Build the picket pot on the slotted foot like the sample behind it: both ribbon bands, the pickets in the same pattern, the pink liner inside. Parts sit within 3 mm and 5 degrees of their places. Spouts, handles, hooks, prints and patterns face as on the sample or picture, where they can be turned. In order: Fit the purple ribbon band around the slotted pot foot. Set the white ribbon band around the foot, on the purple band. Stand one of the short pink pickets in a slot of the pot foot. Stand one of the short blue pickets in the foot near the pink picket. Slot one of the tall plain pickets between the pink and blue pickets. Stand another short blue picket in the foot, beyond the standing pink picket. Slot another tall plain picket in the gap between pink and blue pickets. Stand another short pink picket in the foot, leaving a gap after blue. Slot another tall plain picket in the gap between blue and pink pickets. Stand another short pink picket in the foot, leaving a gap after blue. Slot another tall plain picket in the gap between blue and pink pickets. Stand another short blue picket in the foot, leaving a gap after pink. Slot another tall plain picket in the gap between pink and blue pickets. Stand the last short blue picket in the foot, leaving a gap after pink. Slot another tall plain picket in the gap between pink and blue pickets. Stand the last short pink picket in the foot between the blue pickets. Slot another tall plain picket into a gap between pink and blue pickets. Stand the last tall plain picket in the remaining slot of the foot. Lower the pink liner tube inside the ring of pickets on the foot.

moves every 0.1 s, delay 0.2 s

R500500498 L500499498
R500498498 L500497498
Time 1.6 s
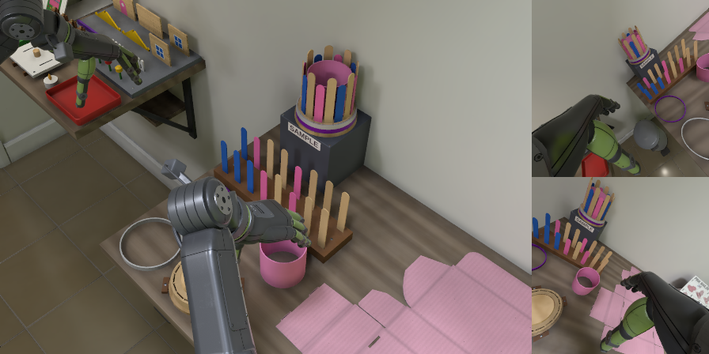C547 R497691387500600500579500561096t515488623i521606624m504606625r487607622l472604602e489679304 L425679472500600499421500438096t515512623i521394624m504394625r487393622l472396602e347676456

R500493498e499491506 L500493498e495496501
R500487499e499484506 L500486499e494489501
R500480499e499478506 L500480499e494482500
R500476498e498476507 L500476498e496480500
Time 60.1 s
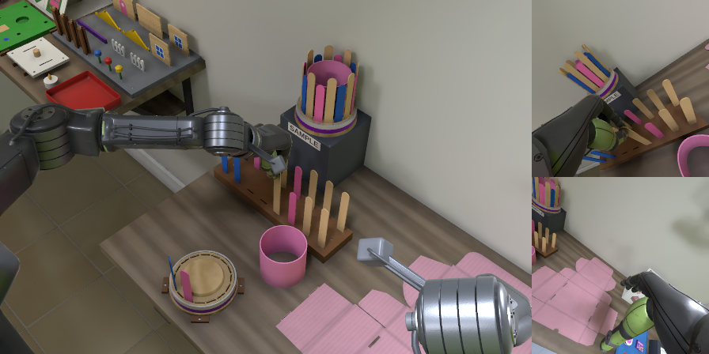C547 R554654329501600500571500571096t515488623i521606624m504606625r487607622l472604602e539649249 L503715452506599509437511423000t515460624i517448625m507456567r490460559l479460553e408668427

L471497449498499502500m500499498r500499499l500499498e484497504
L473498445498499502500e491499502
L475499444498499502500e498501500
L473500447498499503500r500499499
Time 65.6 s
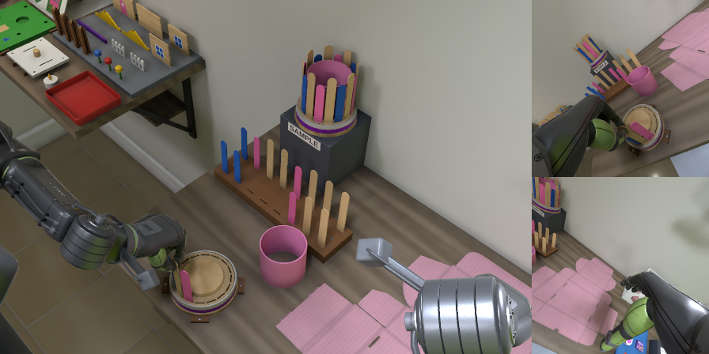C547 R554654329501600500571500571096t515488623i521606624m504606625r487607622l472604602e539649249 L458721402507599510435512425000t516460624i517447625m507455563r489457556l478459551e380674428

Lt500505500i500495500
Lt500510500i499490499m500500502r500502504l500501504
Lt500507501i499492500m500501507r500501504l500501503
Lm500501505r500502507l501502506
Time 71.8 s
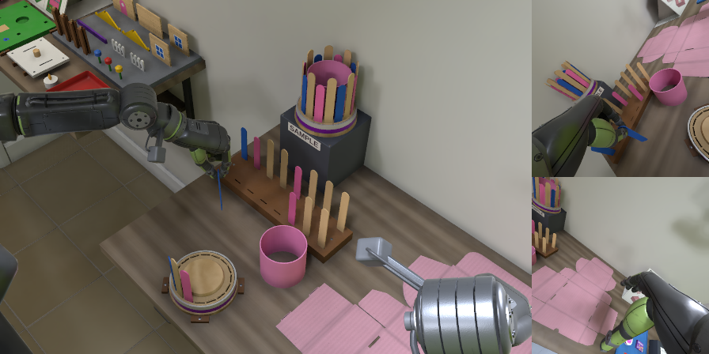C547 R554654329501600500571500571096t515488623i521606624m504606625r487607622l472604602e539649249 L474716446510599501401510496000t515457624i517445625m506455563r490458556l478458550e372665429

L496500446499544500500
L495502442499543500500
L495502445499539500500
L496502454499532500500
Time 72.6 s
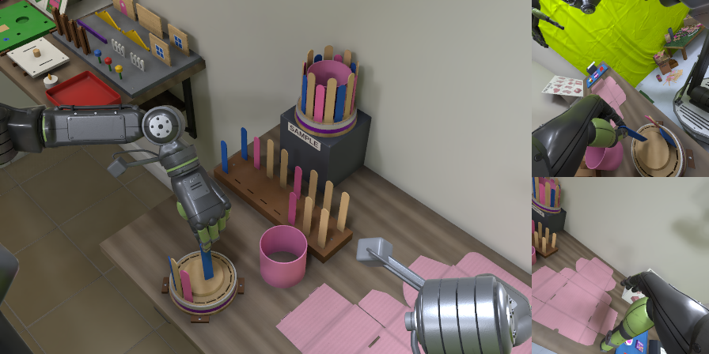C547 R554654329501600499571500571096t515488623i521606624m504606625r487607622l472604602e539649249 L471715406506599490448511585000t515457624i517445625m506455563r490458556l478458550e385669430

hold
Lt502491497r500499500
hold
hold
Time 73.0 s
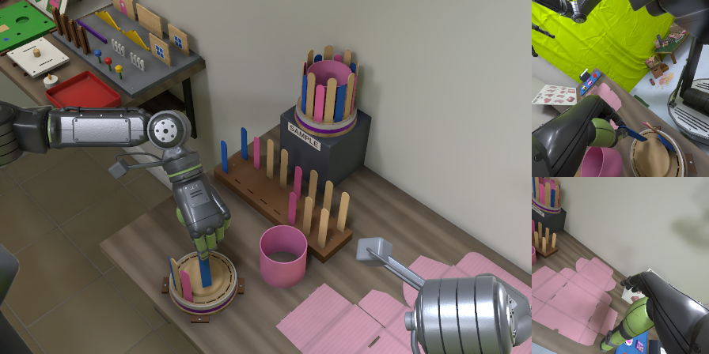C547 R554654329501600500571500571096t515488623i521606624m504606625r487607622l472604602e539649249 L471715404506599490452511587000t515457624i517445625m506455563r490458556l478458550e386669430

hold
hold
L501503495
L502505490
L502506488
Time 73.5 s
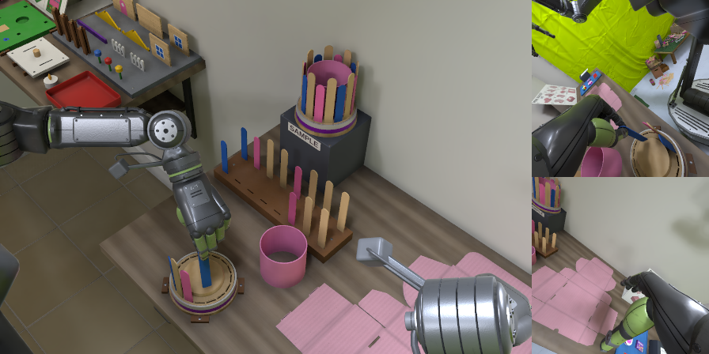C547 R554654329501600500571500571096t515488623i521606624m504606625r487607622l472604602e539649249 L471715405506599490452512587000t515457624i517445625m506455563r490457556l478458550e386669430

L501506490
L501507493
L500506495
L500504497
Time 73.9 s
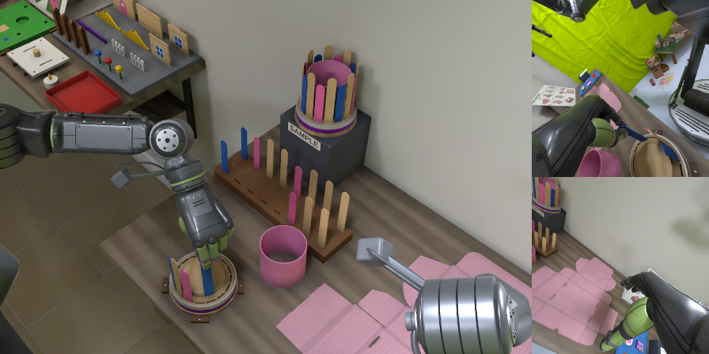C547 R554654329501600500571500571096t515488623i521606624m504606625r487607622l472604602e539649249 L472718400506599490452511587000t515457624i517445625m506455563r490457556l478458550e387671430

hold
hold
hold
hold
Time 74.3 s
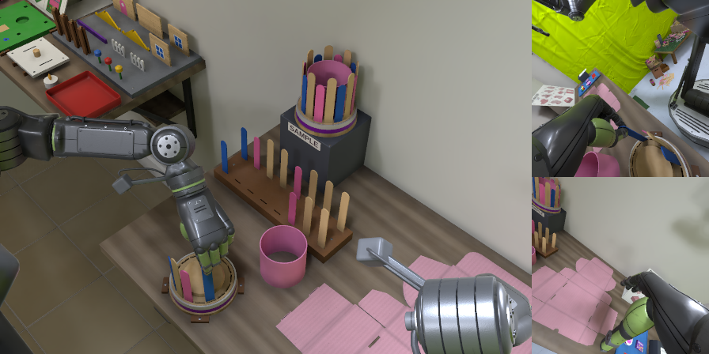C547 R554654329501600500571500571096t515488623i521606624m504606625r487607622l472604602e539649249 L472719399506599490452512587000t515457624i517445625m506455563r490457556l478458550e387671430

hold
L500502500
L501505500
L502507499
hold
L500502499
hold
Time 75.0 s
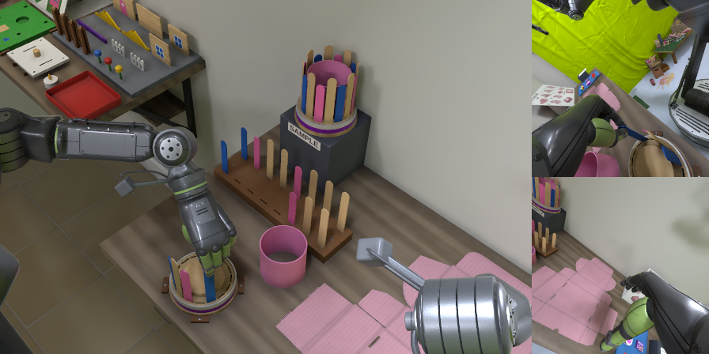C547 R554654329501600500571500571096t515488623i521606624m504606625r487607622l472604602e539649249 L473721399506599490452512587000t515457624i517445625m506455563r490457556l478458550e388672429

hold
L498506499501500500500
L498510498502499500500
L498512499
L498513499
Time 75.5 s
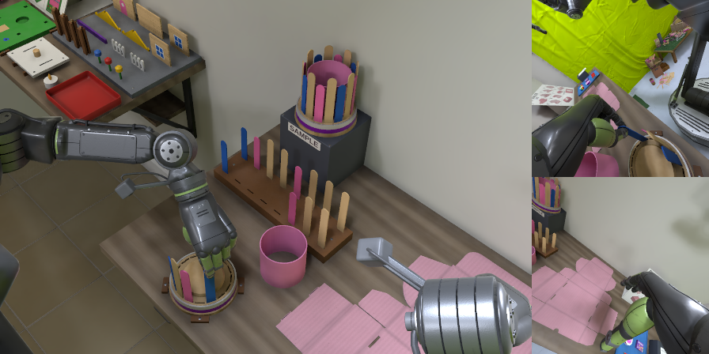C547 R554654329501600500571500571096t515488623i521606624m504606625r487607622l472604602e539649249 L473722399506599491451510587000t515457624i517445625m506455563r490457556l478458550e388673429

L498512500
L499509500
hold
hold
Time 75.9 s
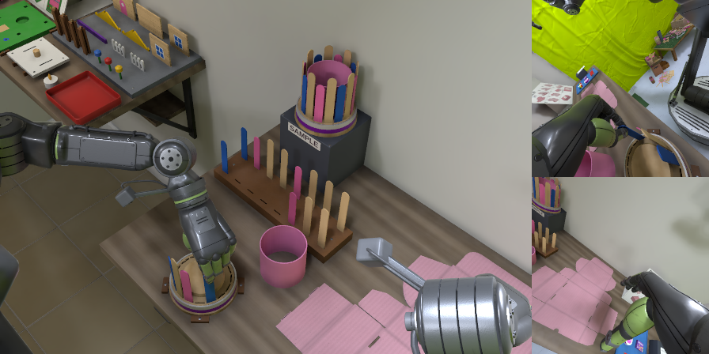C547 R554654329501600500571500571096t515488623i521606624m504606625r487607622l472604602e539649249 L473726399506599492451510587000t515457624i517445625m506455563r490457556l478458550e388674429

hold
L499504500
L499505500
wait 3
Lt501495498i500505498
Lt500499500i500501500
Lt500502500i500498500
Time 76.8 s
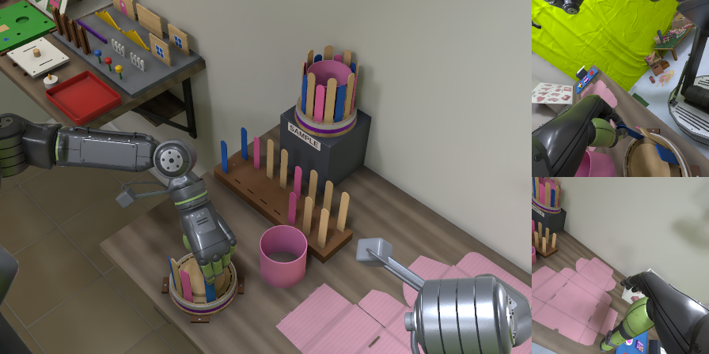C547 R554654329501600500571500571096t515488623i521606624m504606625r487607622l472604602e539649249 L473726399506599492451510587000t515457624i517445625m506455563r490457556l478458550e388674429

Lt500504500i500496500
L499500499t500511500i499491500m500500502r500501502l500501501
Lt500511500i499491500m500503504r500500504l501502505
Lt500508500i499496500m500500505r500501504l500501504
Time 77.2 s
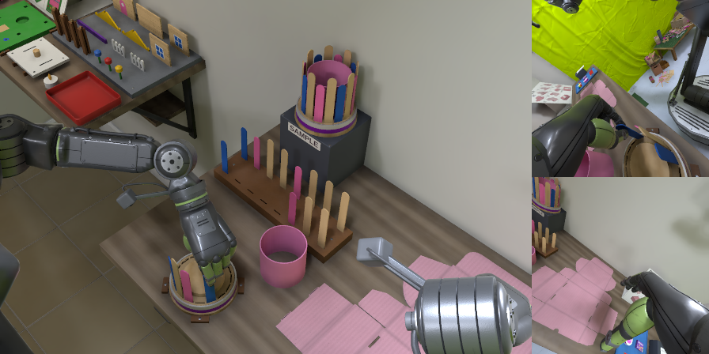C547 R554654329501600500571500571096t515488623i521606624m504606625r487607622l472604602e539649249 L473727399506599492451510587000t515462625i516441625m506455563r490457556l478458551e388675429

Lt500503500m500502506r500503504l501502504
Lm500500507r500502504l501501504
L499500500r500501505l501501504
L499495500
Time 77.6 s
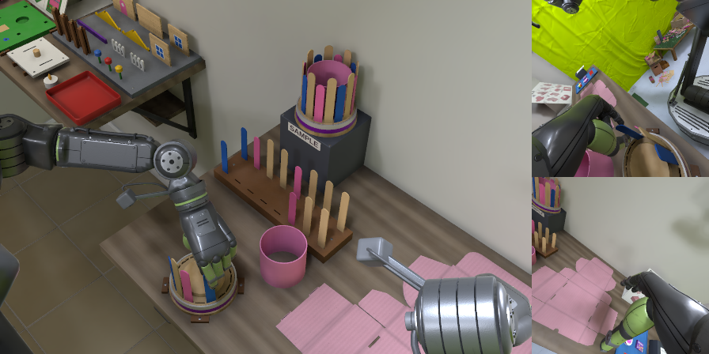C547 R554654329501600500571500571096t515488623i521606624m504606625r487607622l472604602e539649249 L473727399506599492451510587008t515470625i515436625m506458570r490460562l479461556e388675429

L499485500m500499502
L503476502500496500500l500500501
L509471507500488500500e498483504
L516475514500478500500
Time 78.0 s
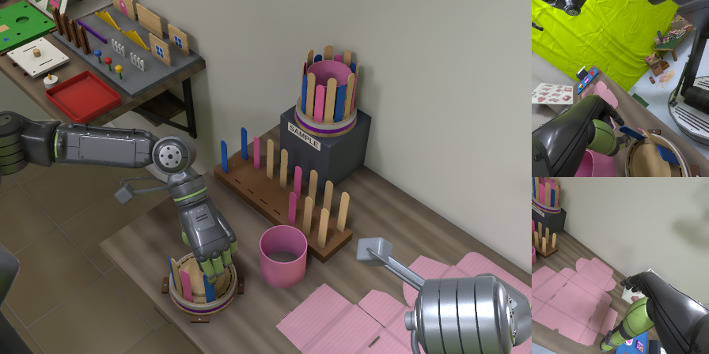C547 R554654329501600500571500571096t515488623i521606624m504606625r487607622l472604602e539649249 L473722399506599492451510586008t515470625i515436625m506457574r490460565l479461559e387674429

L524486521500468500500
L529495525500461500500
L531498526500459500500
L532498526500459499500
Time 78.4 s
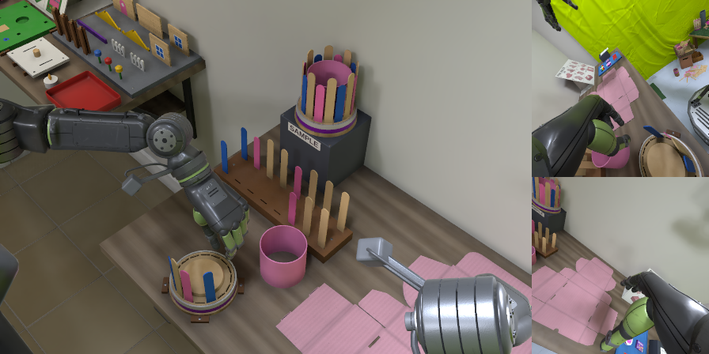C547 R554654329501600500571500571096t515488623i521606624m504606625r487607622l472604602e539649249 L483714408508600495418509556008t515470625i515436625m507456574r490460566l479461559e387667430

L532498526500459499500
L532498525500459499500
L532497526501459499500
L533497526501459500500e536497495
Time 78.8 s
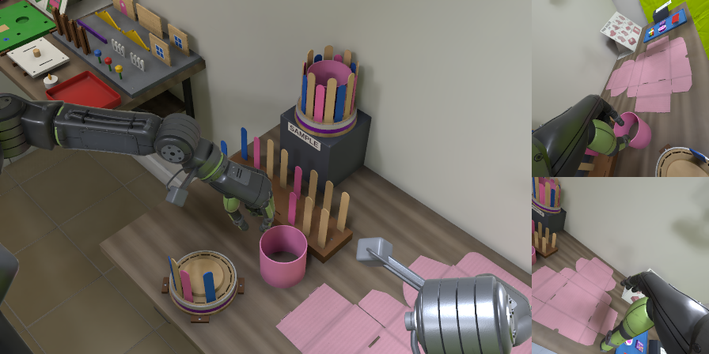C547 R554654329501600499571500571096t515488623i521606624m504606625r487607622l472604602e539649249 L497713419510600500400510500008t515470625i515436625m507456574r490460566l479461559e393665431

L533497527501458500500
L534498528501459500500
L535499529501463500500
L529504524501472500500
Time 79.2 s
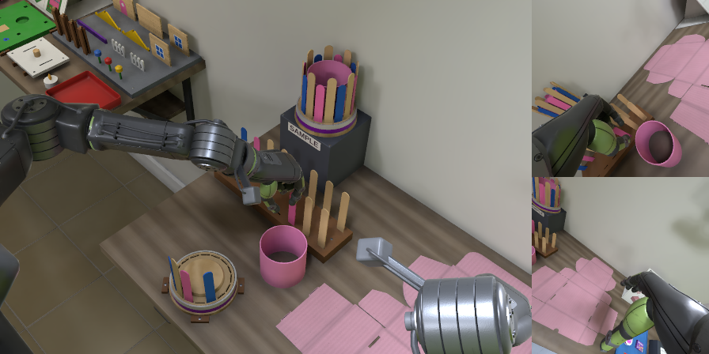C547 R554654329501600500571500571096t515488623i521606624m504606625r487607622l472604602e539649249 L511711432508600505418509444008t515470625i515436625m507456574r490460566l479461559e411664427

L517512514501484500500
L506514506501492500500
R498500500
hold
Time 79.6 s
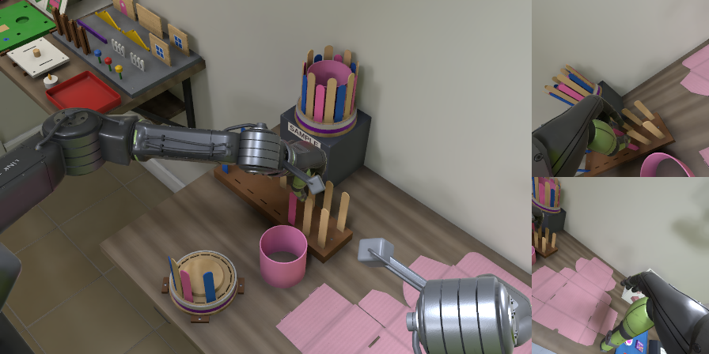C547 R555654329501600500571500571096t515488623i521606624m504606625r487607622l472604602e539649249 L519714439506600507437509423008t515470625i515436625m507456574r490460566l479461559e424666421

L499501499
hold
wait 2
L499506499t500494500i500504500
L499512498
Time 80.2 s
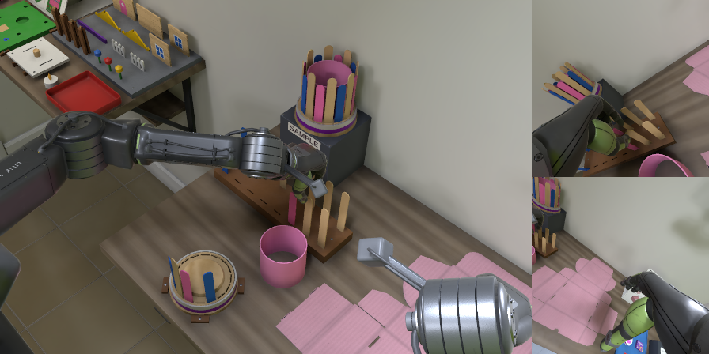C547 R554654329501600500571500571096t515488623i521606624m504606625r487607622l472604602e539649249 L519715439506600508437510423008t515470625i515436625m507456574r490460566l479461559e424667421

L499514499t500494500i500505500
L499512500t500494500i501505500
L499509500t500495500i501505500
Lt500494500i501505500e500498500
